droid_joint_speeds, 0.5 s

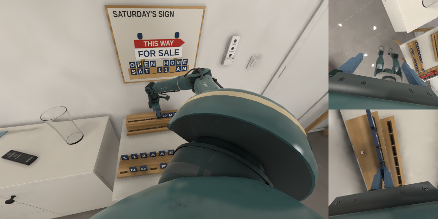R joints 72 69 -97 69 -94 73 -38, 420 -551 112, -13 -11 -99, -66 75 0, 7. L joints 145 37 -113 98 -46 98 -124, 383 164 541, 0 0 -100, 0 -100 0, 110. Torso joints 471. Base. Head -58 40. Camera 74 -72 649, 41 -65 -64, -85 -53 0

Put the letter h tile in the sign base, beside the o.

[-0.08, 0.08, 0.04, 0.02, 0.12, -0.18, -0.12, 1.00, 0.00, 0.00, 0.00, 0.00, 0.00, 0.00, 0.00, 0.00, 0.000, 0.000, 0.000, 0.000, 0.00, 0.00]
